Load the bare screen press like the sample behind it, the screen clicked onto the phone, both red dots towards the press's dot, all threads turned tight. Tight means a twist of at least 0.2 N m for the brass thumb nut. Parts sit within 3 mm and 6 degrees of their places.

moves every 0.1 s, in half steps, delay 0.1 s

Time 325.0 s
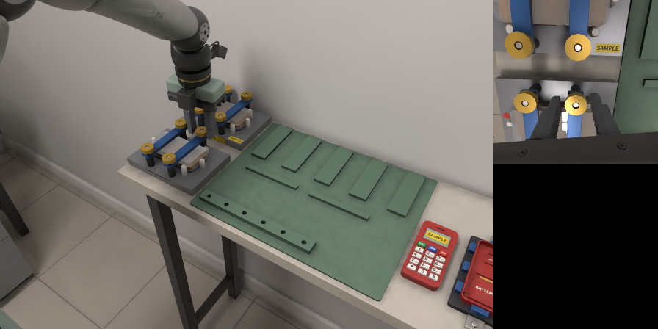C541 R471633431500600500593500464036e434529362

R499500498500382500500e535508480
R500502500500382500500
R502500499500382500500
R500500500500382500500
R500500500500384500500
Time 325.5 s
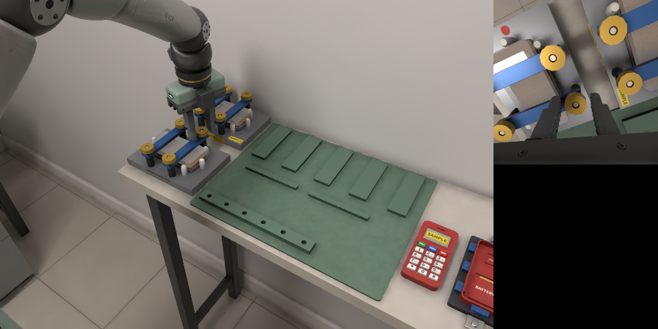C541 R471633431500600500573500569036e443531357

R500500500500384500500
R500500500500382500500
R500502500500382500500
R500500500500382500500
R500500500500382500500
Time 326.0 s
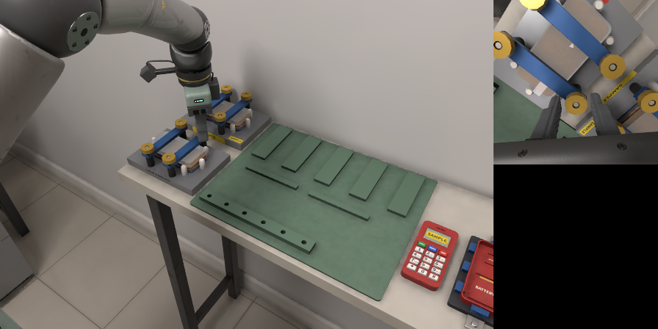C541 R472633431500600500470500595036e451535352

R500500500500392500464
R500502500500434500500e524516488
R500500500500476500500
hold
hold
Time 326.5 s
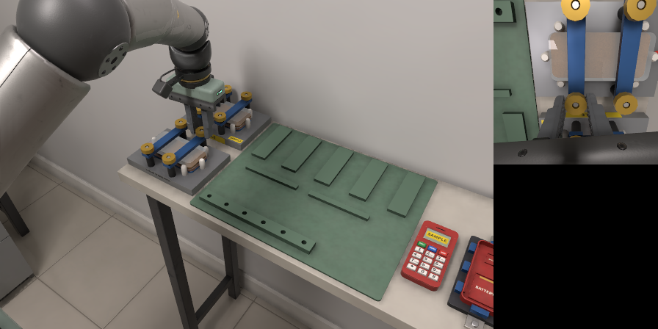C541 R471633431500600500413500549026e458539349

hold
R500500500500550500500
R500500500500598500500
R500500500500614500500
R500500500500614500500
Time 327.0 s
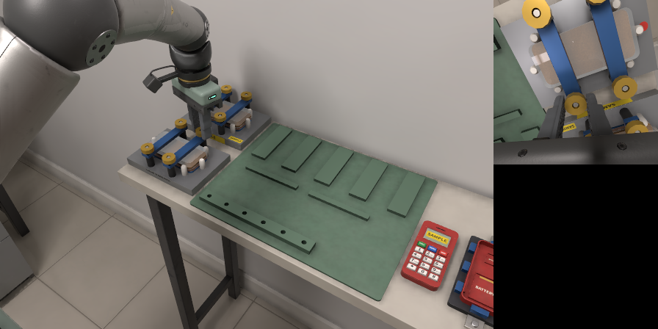C541 R471633431500600500445500583026e455537351

R500500500500614500500
R500500500500614500500
R500500500500614500500
R500500500500614500500
R500500500500614500500
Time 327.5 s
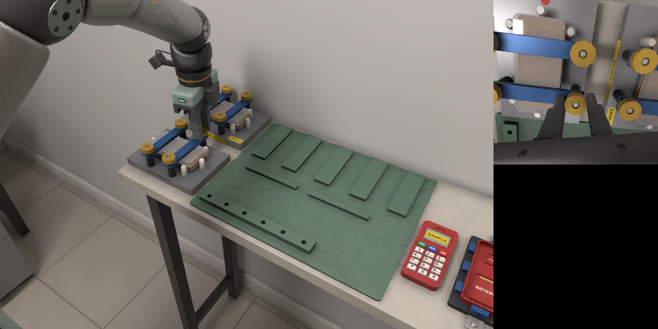C541 R471633431499600500548500588026e446532355

R500500500499614498500
R500500500499614498500
R500500500500614500500
R500500500500614500500
R500500500500614500500
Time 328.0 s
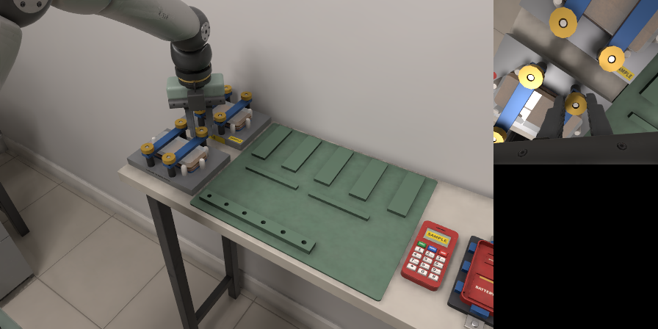C541 R471633431500600500600500498026e438530360

R500500500500614500500
R500500500500614500500
R500500500500614500500
R500500500500614500500
R500500500500614500500
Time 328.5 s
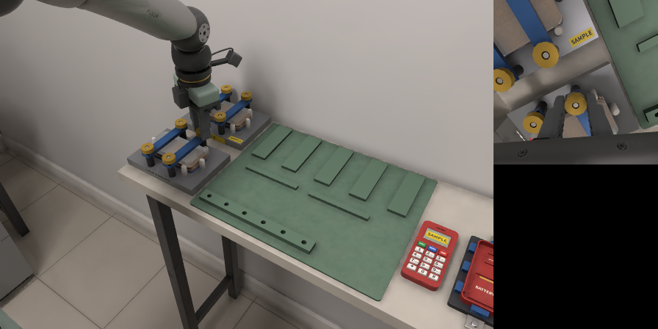C541 R471633431500600500545500410026e430529365

R500500500500614500500e478502513
R500500500500614500500
R500500500500614500500
R500500500500616500500
R500500500500612500500
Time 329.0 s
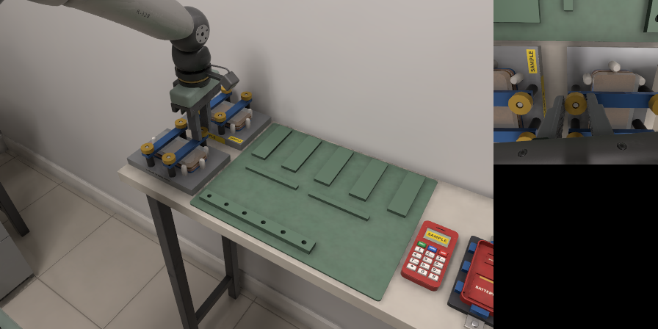C541 R471633431500600500442500419026e423529370

R500500500500582500500
R500500500500554500500
R500500500500494500500
hold
hold
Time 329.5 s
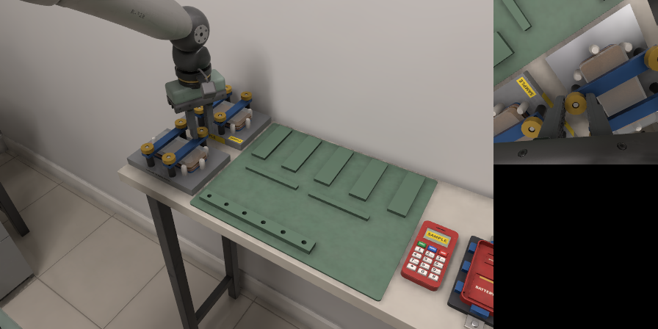C541 R471633431500600500414500449025e419530372

hold
hold
R500500500500500500512
hold
hold
hold
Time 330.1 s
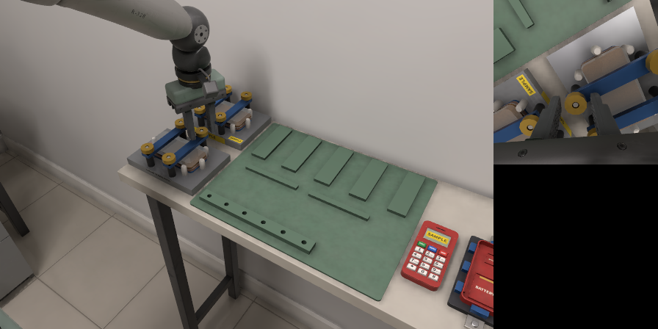C541 R471633431500600500414500448036e419530372

R500498500
R500488500
R499472498500500500524
R495448493500492500500
R491428487500482500500
R482426474500466500500
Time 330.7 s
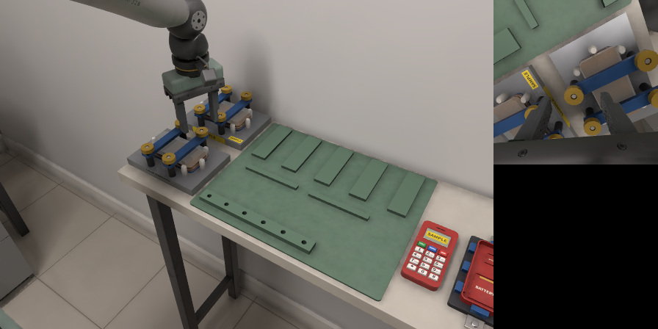C541 R471625430500600500417500445060e418527370

R473436462500452500500
R474448460499450498500
R475458464497456500500
R483468475498470501500
R491476487500482500500
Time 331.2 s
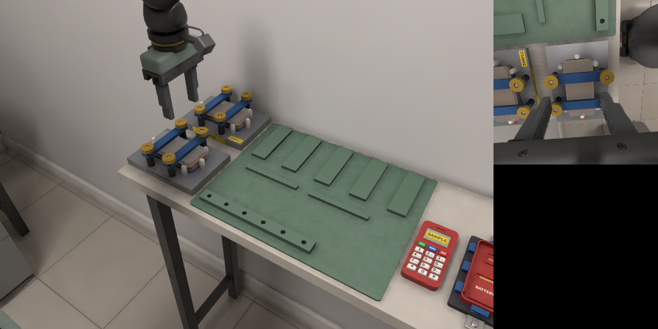C541 R464610421500600500445500416060e413516356

R497486495
hold
hold
hold
hold
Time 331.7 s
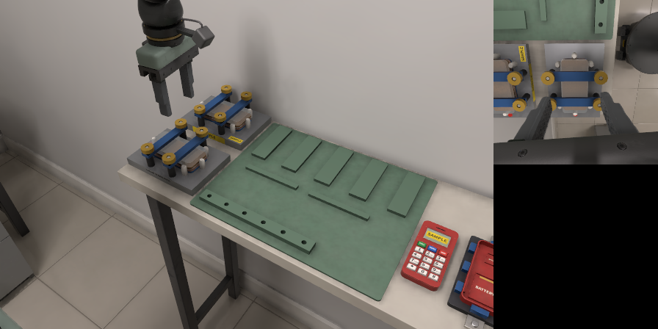C541 R464607420501600500450500414060e412515353

hold
hold
hold
hold
hold
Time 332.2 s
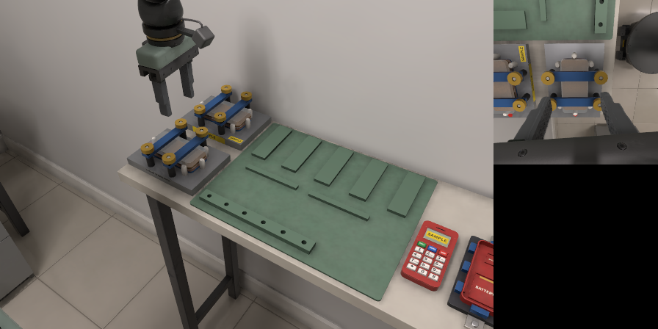C541 R464607420501600500449500414060e412515353

done
